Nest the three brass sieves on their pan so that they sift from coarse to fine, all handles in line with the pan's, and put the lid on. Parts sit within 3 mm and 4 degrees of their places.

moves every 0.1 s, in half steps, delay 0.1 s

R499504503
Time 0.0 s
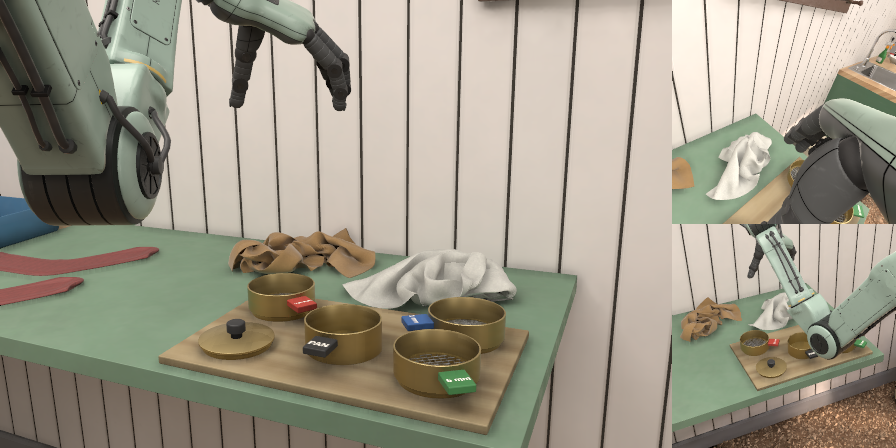C515 R478514476503593537600496502116t519487648i527625649m505626650r484626645e443525391

R504506502499498496500
R511510498497496488500
R517516493493492483500
R520524494492488477500
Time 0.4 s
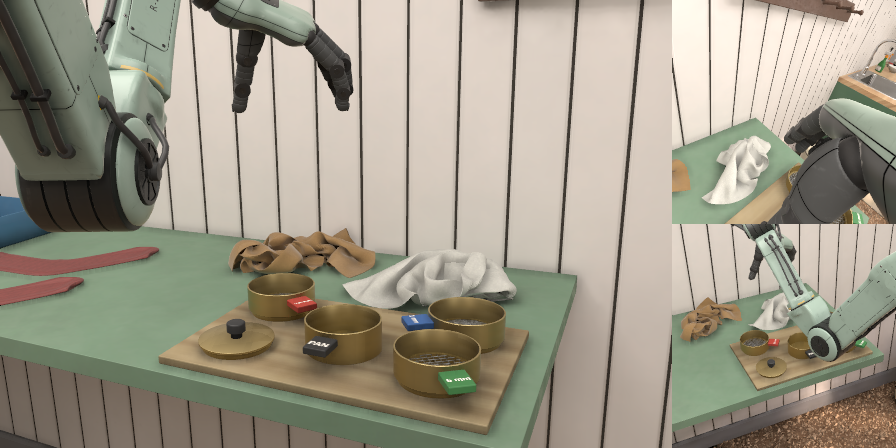C515 R479516476507593536599490505116t519487648i527625649m505626650r484626645e443526390

R521530495489484473500
R521532498488482472500
R523534499488480472500
R524534496486480473500
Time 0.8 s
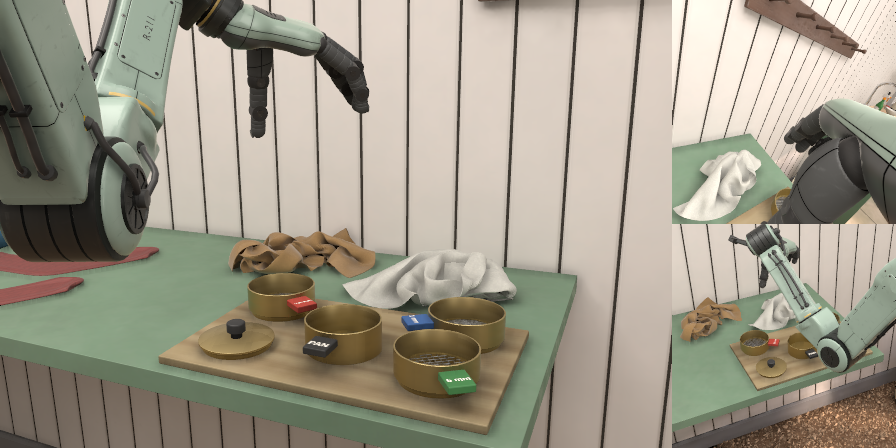C515 R485521474522593530594472518116t519487648i527625649m505626650r484626645e442530382

R527534494485478474500
R529534493486476476500
R529536493485476478500
R530538491484476480500
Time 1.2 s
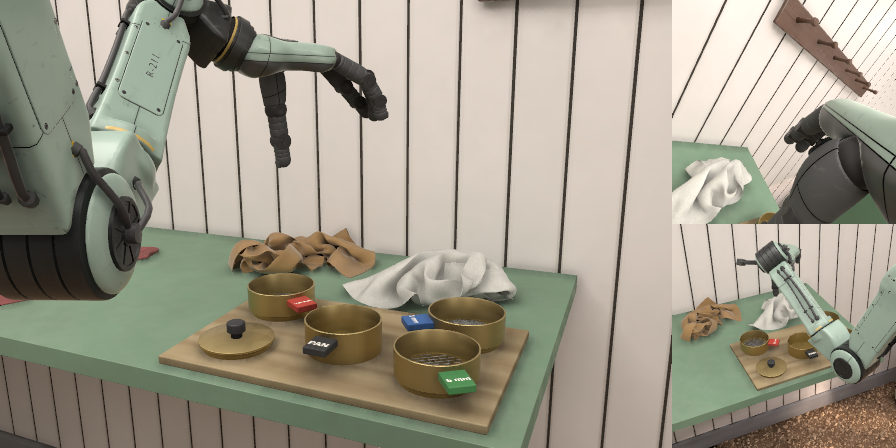C515 R492528472535590524582458538116t519487648i527625649m505626650r484626645e443535372

R532538490483474482500
R533538492483472485500
R535538491485470488500
R535538491486470490500
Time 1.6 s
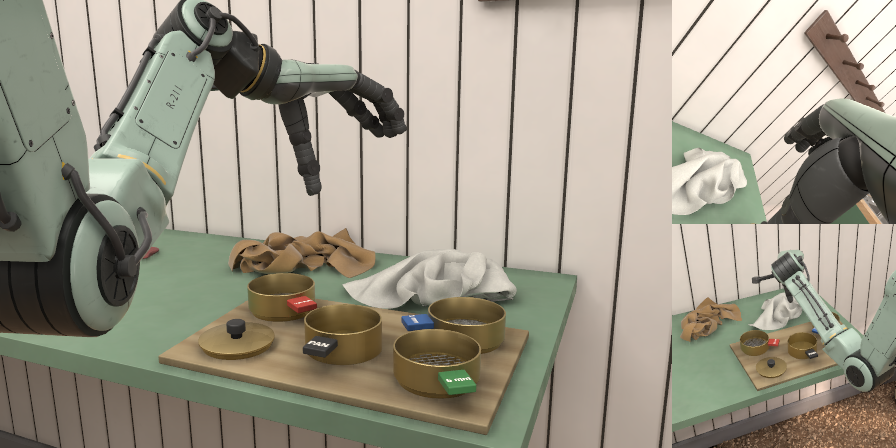C515 R499535469542588520566454560116t519487648i527625649m505626650r484626645e445538363

R537538490484468491500
R537538490484468491500
R535540488486468493500
R535540488486468493500
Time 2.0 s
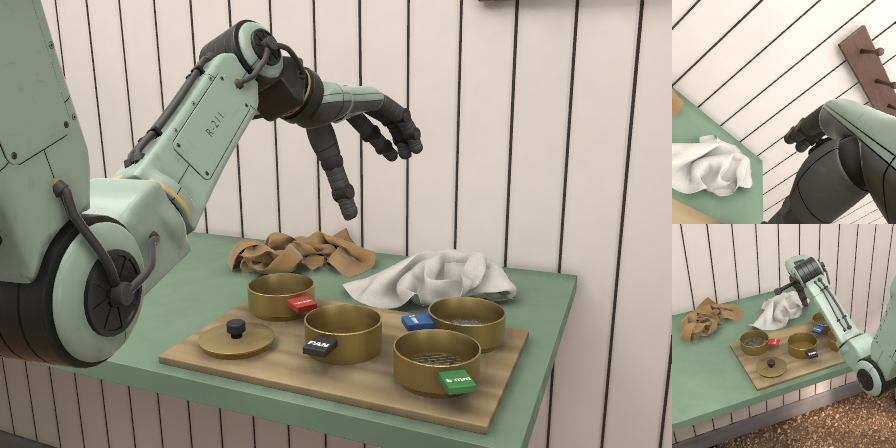C515 R507543467543588520546459579116t519487648i527625649m505626650r484626645e447540356

R537540490484468494500
R537538490484468494500
R535536491486468493500
R535538491484468491500
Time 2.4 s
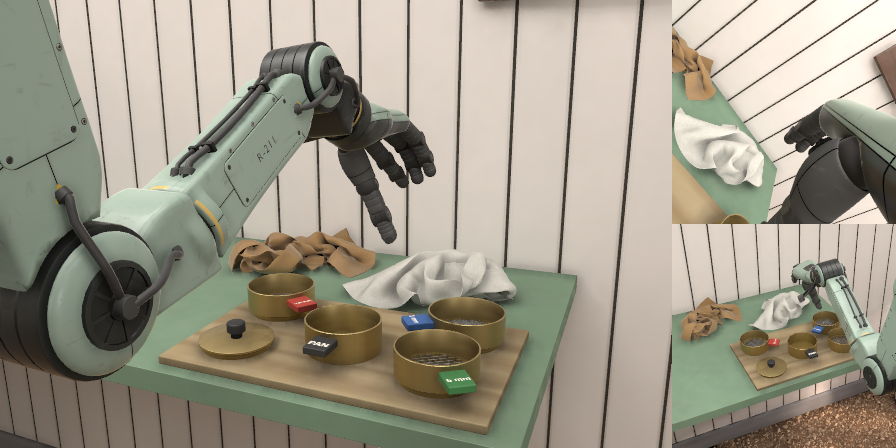C515 R515551464543588521523467592116t519487648i527625649m505626650r484626645e450540353

R535538491484468491500
R534538489483470492500
R531538489483470492500
R529536490486468493500
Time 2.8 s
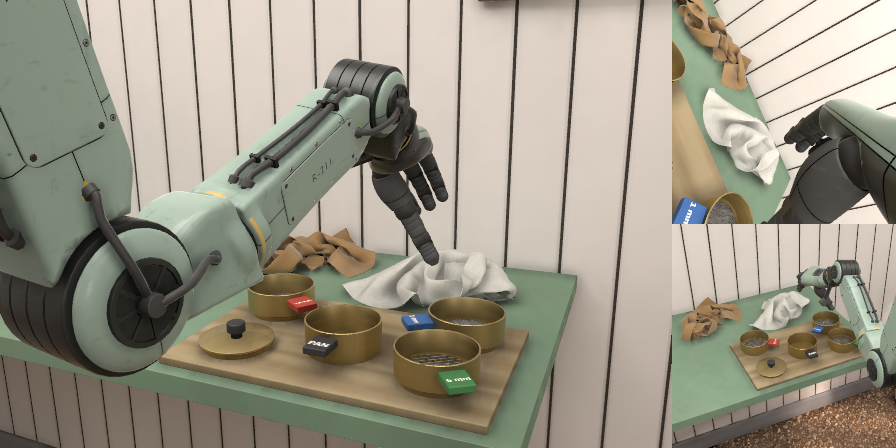C515 R524559461543588520498478598116t519487648i527625649m505626650r484626645e454539354

R529536490486468493500
R529534490484468491500
R527532489483470492500
R522530490486472493500
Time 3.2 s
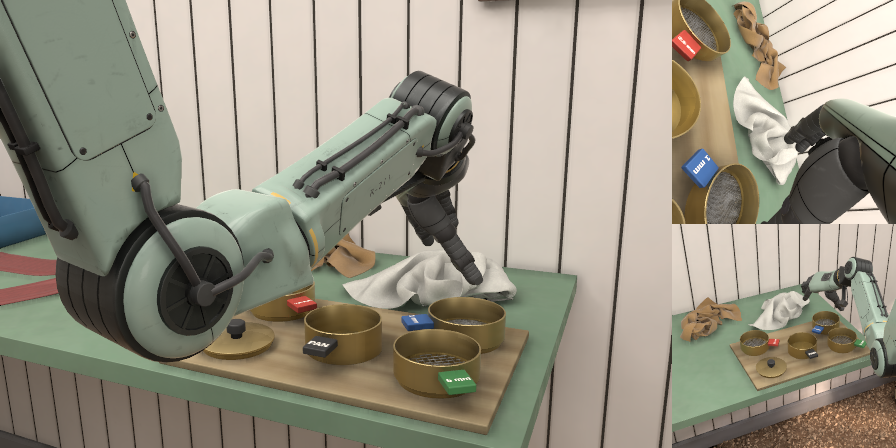C515 R532567458543588521473490596116t519487648i527625649m505626650r484626645e460538357

R519526492488476493500
R517520496491482497500
R512514499494490499500
hold
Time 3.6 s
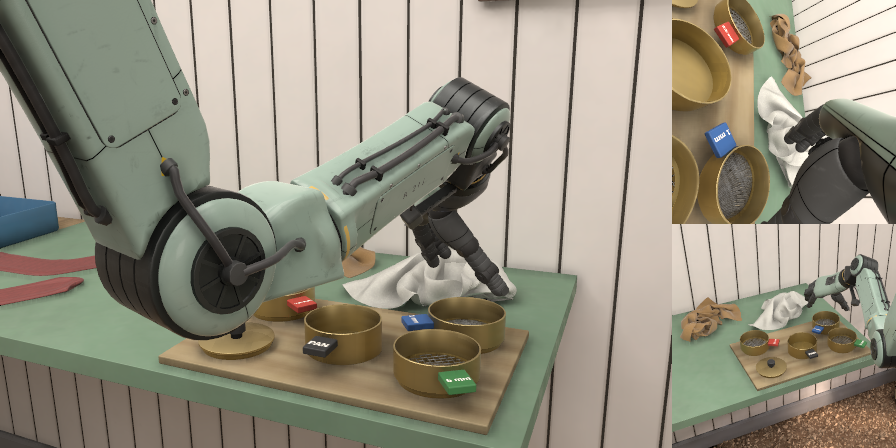C515 R536572457543588521457499590116t519487648i527625649m505626650r484626645e466536360

hold
R497502499
hold
hold
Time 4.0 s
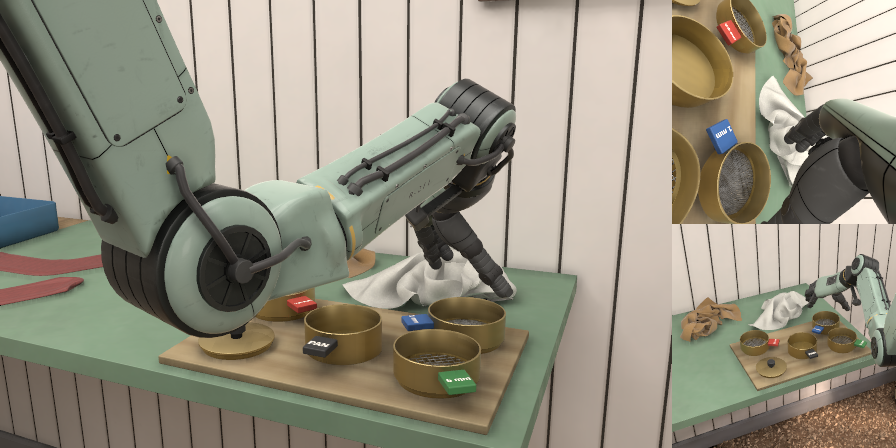C515 R537572456543588521457499590116t519487648i527625649m505626650r484626645e467535361

hold
R497506502
hold
hold
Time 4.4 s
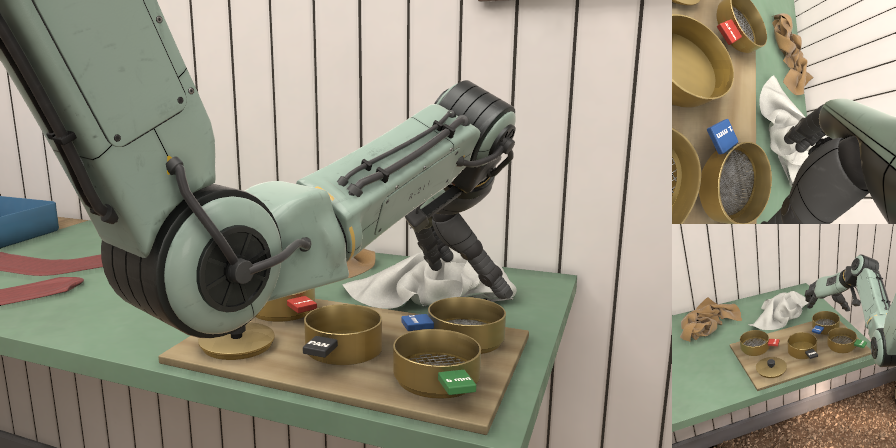C515 R537573457543588521457499590116t519487648i527625649m505626650r484626645e467535361

R499504503499500498500
R502520511
R502536518
R499542513
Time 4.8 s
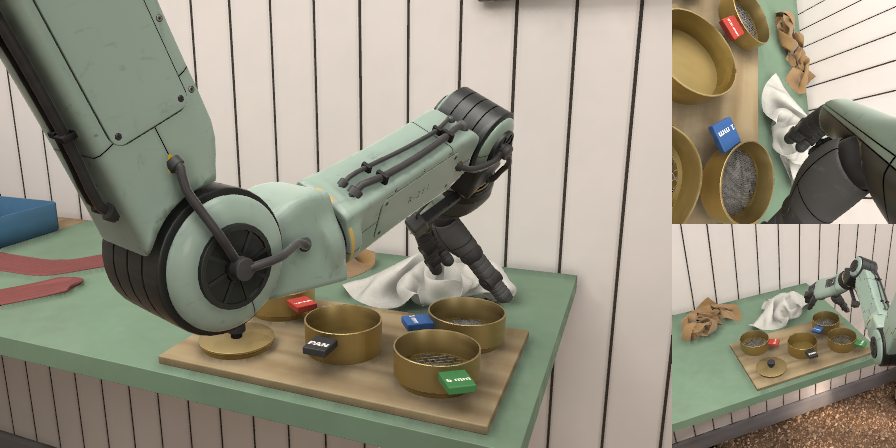C515 R537575458543588521457500590116t519487648i527625649m505626650r484626645e467535361

R499540506
R498538501
R497536499
R497536499
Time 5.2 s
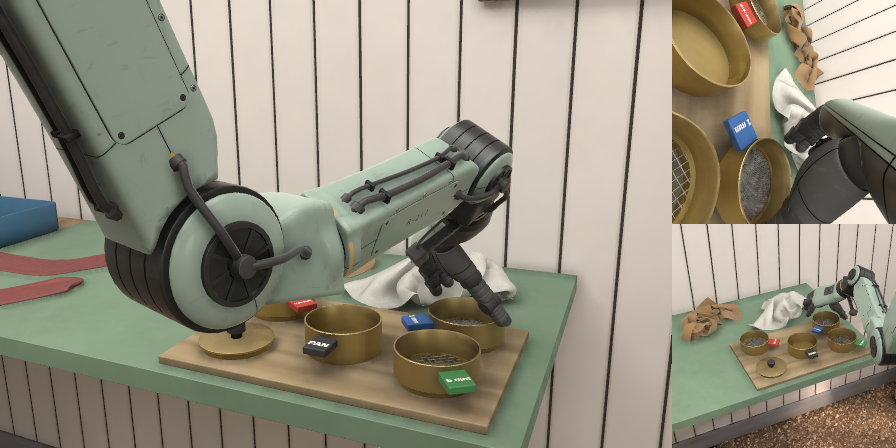C515 R538584459543588521457500590116t519487648i527625649m505626650r484626645e467535362

R498532501
R497520502
hold
hold
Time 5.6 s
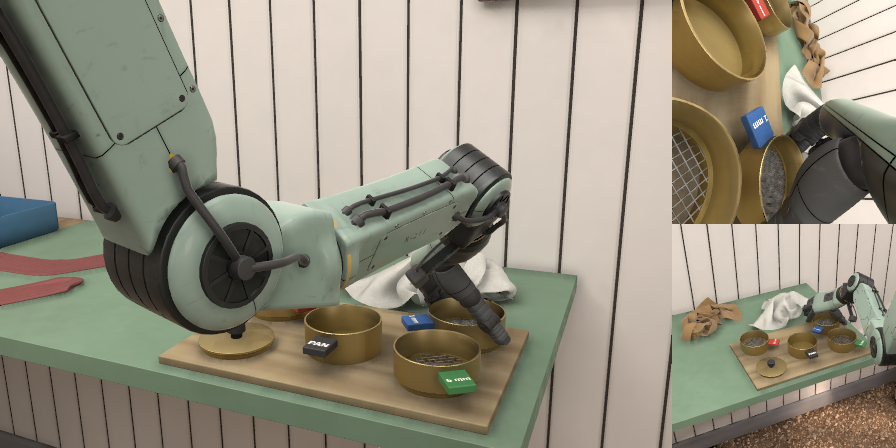C515 R538589459543588521457500590116t519487648i527625649m505626650r484626645e467535361

hold
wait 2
R498500501
hold
hold
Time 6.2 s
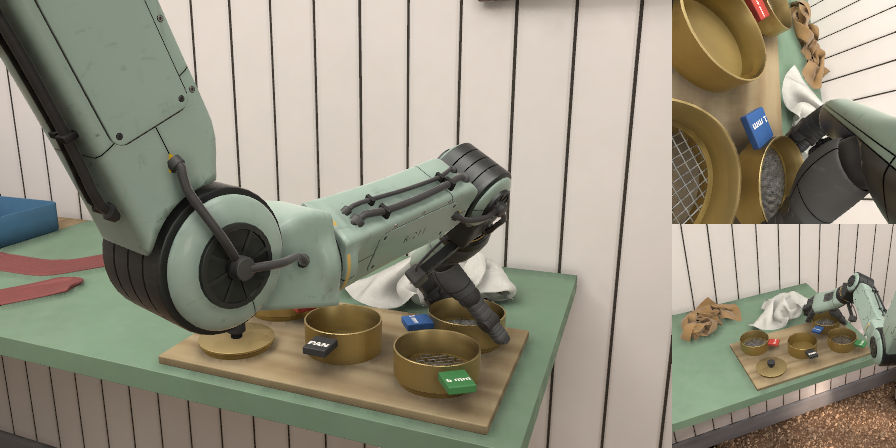C515 R537589459543588521457500590116t519487648i527625649m505626650r484626645e467535361

hold
Rt500503501i500497501m500497500r500497500
Rt500507501i500493501m500493500r500493500
Rt500510501i500490501m500490500r500490500
Rt500511500i500490500m500489500r500489500
Rt500510500i500490500m500489500r500489500
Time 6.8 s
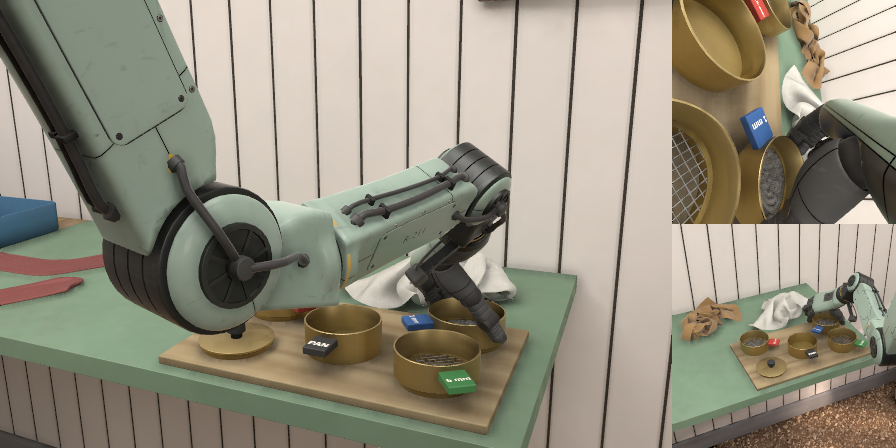C515 R537589459543588521457500590103t520495649i527617650m505618650r484618645e467535361

Rt500502501i500500501m500501500r500497500
Rt500510502i500497501m500502500
Rt500518503i500493502m500500501
Rt500518502i499491501m500497500
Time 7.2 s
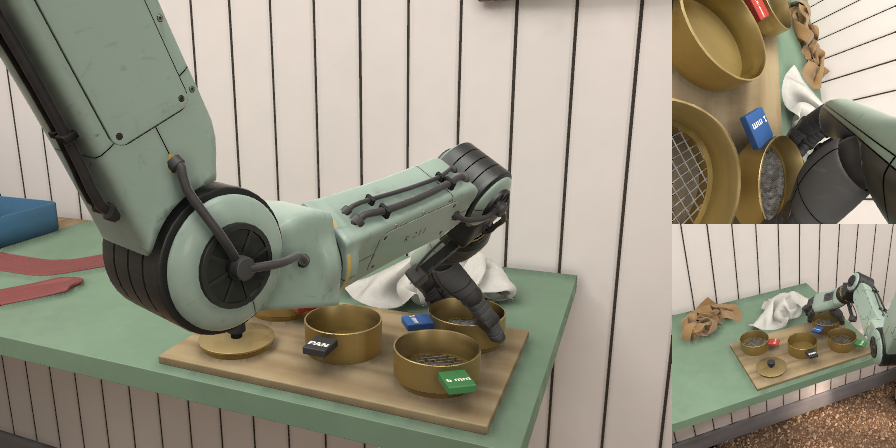C515 R538589459543588521457500590100t520498649i527616650m505616650r484612645e467535361

Ri499488501m500494500r500499500
Rm500493500
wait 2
R497482499
R496460501500498500500
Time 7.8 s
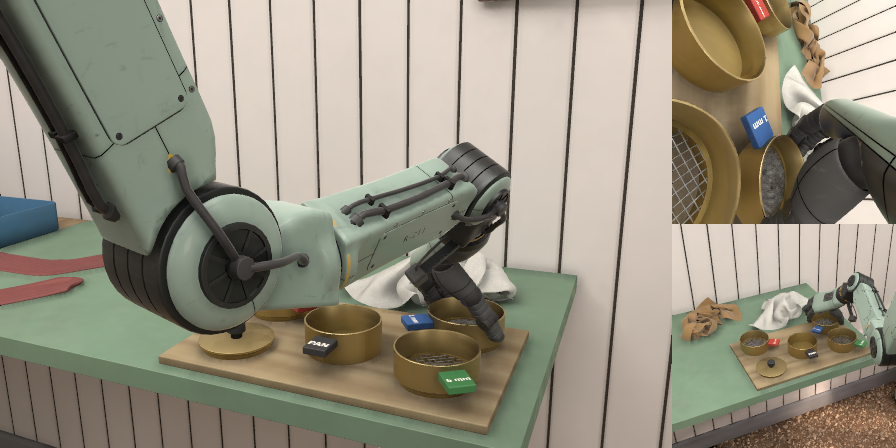C515 R537588459543588521457500590098t519499650i527616650m505615650r484612645e467535361

R488446501500488500500
R479444497498476501500
R465452495498468501500
R455468494500466500500
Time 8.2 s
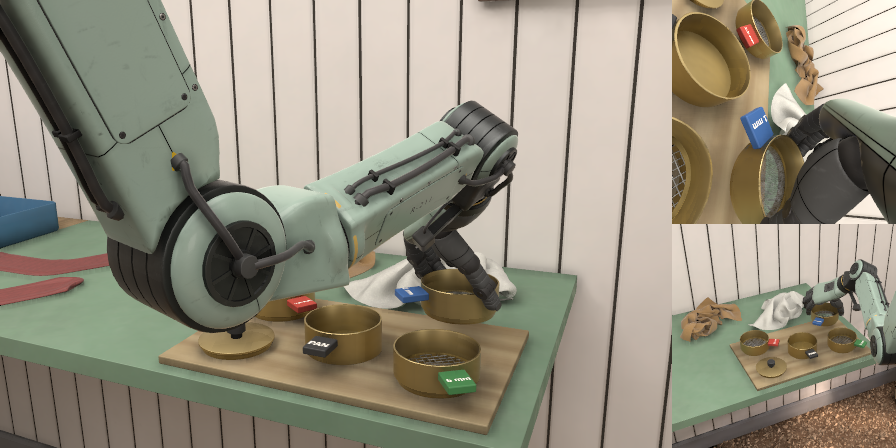C515 R534576458541588526446500584098t520499650i527616650m505615650r484612645e467535362

R449484493500464500500
R448494494500464500500
R448502494498464501500
R448506494498464501500
